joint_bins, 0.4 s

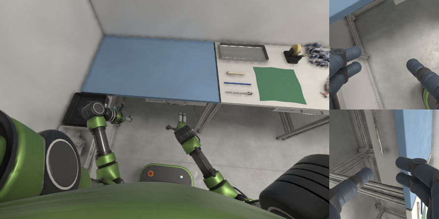R joints -36 -17 109 -9 -74 40, 455 -56 820, 87 1 -50, 50 -8 86, 30, tips 0 -24 146, 12 23 146, -12 23 146. L joints 25 -14 120 37 -107 36, 435 280 868, 56 0 -83, -41 -87 -28, 59, tips 0 39 145, 12 -38 147, -12 -38 147. Torso joints 647. Base. Head 6 63. Camera 94 7 1633, 45 5 -89, 10 -99 0

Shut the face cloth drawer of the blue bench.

done
